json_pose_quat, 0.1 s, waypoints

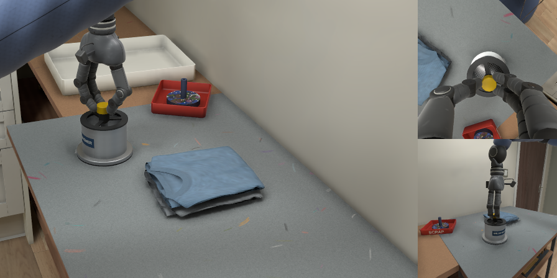R 655 -131 129, 0 0 -100, -18 98 0, 19, tips 0 -21 175, 15 20 177, -15 22 177. Camera -199 -1181 776, 67 57 -48, 67 -74 5
{"arm": {"position": [0.655, -0.131, 0.129], "rotation": [0.001, -0.092, 0.996, 0.002], "gripper": 0.019, "thumb": [0.000, -0.021, 0.175], "index": [0.015, 0.020, 0.177], "middle": [-0.015, 0.022, 0.177]}}

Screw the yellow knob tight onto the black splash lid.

{"arm": {"position": [0.655, -0.132, 0.126], "rotation": [0.000, -0.127, 0.992, -0.001], "gripper": 0.025, "thumb": [0.000, -0.024, 0.175], "index": [0.015, 0.023, 0.177], "middle": [-0.015, 0.026, 0.178]}}
